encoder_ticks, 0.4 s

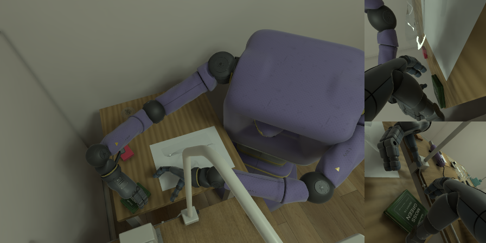R joints 72 41 -23 65 -98 96 108, 645 -377 52, 11 -1 -99, 20 98 1, 83, tips 17 -11 104, 26 92 107, 7 92 107. L joints 87 -14 -86 65 52 -21 -48, 568 -290 49, 73 -46 -51, 48 87 -9, 83, tips 17 11 104, 26 -92 107, 7 -92 107. Torso joints 158. Camera 797 -69 849, -52 -29 -81, -44 90 -4
2867,2514,1781,2786,930,3138,3274,83,17,-11,104,26,92,107,7,92,107,3037,1888,1064,2784,2644,1812,1507,83,17,11,104,26,-92,107,7,-92,107,158

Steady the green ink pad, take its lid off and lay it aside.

2843,2511,1779,2785,927,3116,3259,83,17,-11,104,26,92,106,7,92,106,3037,1888,1064,2784,2645,1812,1507,83,17,11,104,26,-92,107,7,-92,107,158
